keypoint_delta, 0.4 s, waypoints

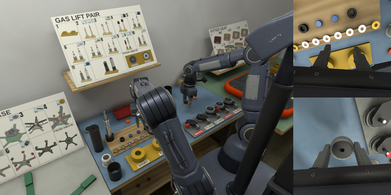R 210 661 897, -4 100 -1, 28 0 -96, 49. L -42 634 698, 0 100 0, 98 0 19, 48. Base. Camera 1507, -2 56 83, 100 4 0

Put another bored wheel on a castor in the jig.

R552494439508501492508501511 L500500500500500500500500500 B500500500
